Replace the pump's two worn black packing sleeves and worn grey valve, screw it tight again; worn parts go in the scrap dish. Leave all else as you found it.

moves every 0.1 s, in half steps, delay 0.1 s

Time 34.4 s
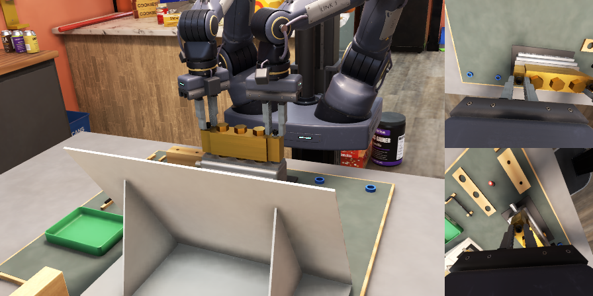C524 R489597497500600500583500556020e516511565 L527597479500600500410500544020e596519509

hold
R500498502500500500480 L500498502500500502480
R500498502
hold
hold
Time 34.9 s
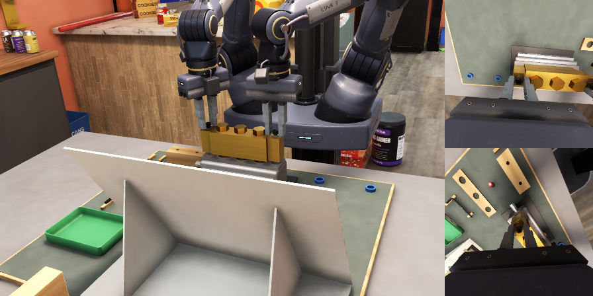C524 R488597497500600500583499555020e516511565 L526597479500600500410500544020e596519509

hold
hold
R500500502498492500500 L500498502500492500500
R500500502498452500500 L500498502500452500500
R500500502500408502500 L500498502500408500500
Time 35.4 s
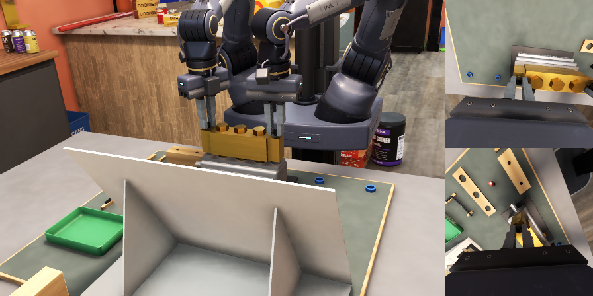C524 R488597497500600500579500561012e516510566 L526597479500600500407500537012e596519509

R502500502500390500500 L500498502500390500500
R502500502500386500500 L500498502500386500500
R502500502500386500500 L500498502500386498500
R502500502500386500500 L500498502500388498500
R502500504500386498500 L500498502500386500500
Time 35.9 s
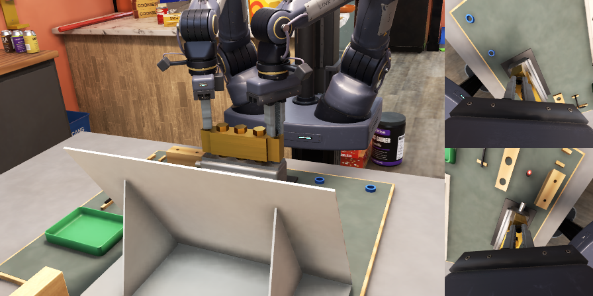C524 R488597497499600500476500597012e504509569 L526597479500600500427500431012e592515515

R502500504500386498500 L502498502500384500500
R502500504500386500500 L502498502500384500500
R502498504500388500500 L502498502500388500500
R502498504500384500500 L502498504500386500500
R502498504500384500500 L502498504500386500500
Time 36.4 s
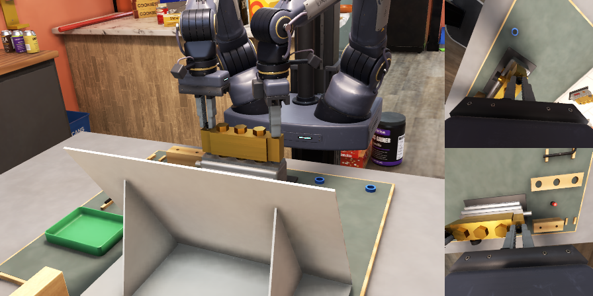C524 R488597497500600499406500535012e496509570 L526597479500600500516500401012e589512519

R500498504502386500500e476506500 L502498504500384500500
R500498504502386500500 L502498504500386500500
R500498504500386500500 L502498504500386500500
R500498504500386500500 L502498504500386500500
R500498504500388500500 L502498504500388500500
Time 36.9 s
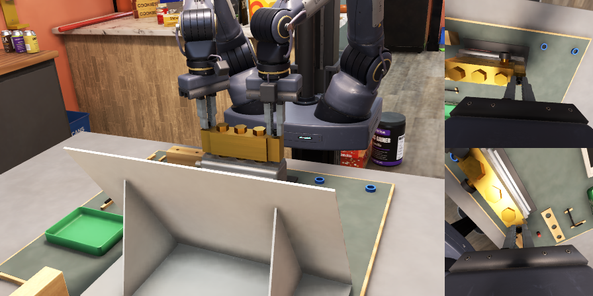C524 R489597497500600500426500433012e488510571 L526597479500600499595500469012e584510525

R498498504500388500500 L502498504502386500500
R498498504500386500500 L500498504502384500500
R500498504500386500500 L500496504500388500500
R500496502500388502500 L500496504500388500500
R500496502498394500500 L500496504500392500500
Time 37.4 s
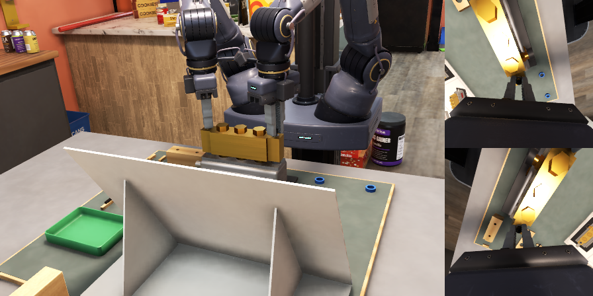C524 R489597497500600500524500403012e481513571 L526597479500600500573500569012e578508530

R500496502498434500500 L500496504500434500500
R500498502500476500500 L500496502500476500500
R502498502500496500500 L502498500
hold
R502500502500500500520 L502498502500500500540
